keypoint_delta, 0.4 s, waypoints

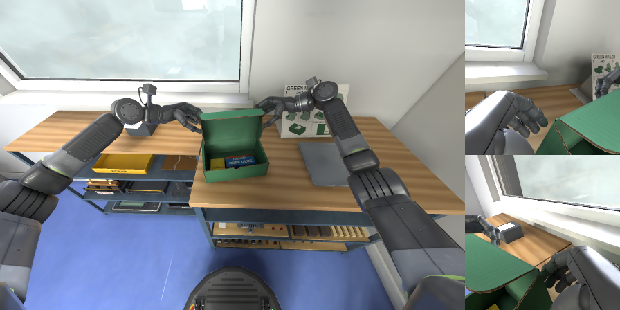R 101 341 489, -68 65 -34, -54 -13 83, 45, tips 16 18 124, 21 77 125, 5 77 125, -13 78 122, -27 80 110. L -115 340 463, 77 64 -9, -17 7 -98, 46, tips 15 -16 125, 21 -77 125, 4 -77 125, -13 -78 122, -27 -80 109. Base. Head 0 42. Camera 519, 0 74 68, 100 0 0

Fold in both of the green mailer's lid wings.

R496504468515527522500502515t502499501m500500500r500500500l500500500 L515501479480523511496505495t502499499i500499500m500500500r500500500l500500500 B500500500
